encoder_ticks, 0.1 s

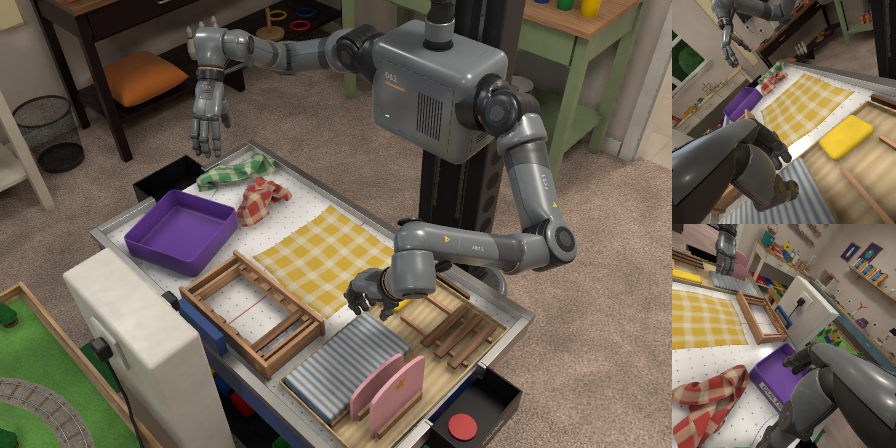R joints -3 64 27 132 86 -87 0, 452 -338 194, -1 1 -100, 83 56 0, 96, tips 17 -13 122, 29 106 123, 6 107 125, -18 107 121. L joints 29 50 -10 104 93 -98 -55, 525 236 85, 1 0 -100, 7 100 0, 25, tips 17 -26 123, 25 -67 124, 6 -68 124, -14 -68 121. Torso joints 511. Base. Camera 1115 752 1070, -50 -52 -69, -70 72 -4
2019,2781,2353,3549,3028,1056,2043,96,17,-13,122,29,106,123,6,107,125,-18,107,121,2375,2612,1937,3234,3101,933,1417,25,17,-26,123,25,-67,124,6,-68,124,-14,-68,121,511,0,0,2048

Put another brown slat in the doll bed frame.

2018,2782,2353,3549,3027,1056,2044,96,17,-13,122,29,106,124,6,107,125,-18,107,121,2289,2655,2006,3291,3138,925,1411,25,17,-26,123,25,-67,124,6,-68,124,-14,-68,121,511,0,0,2048
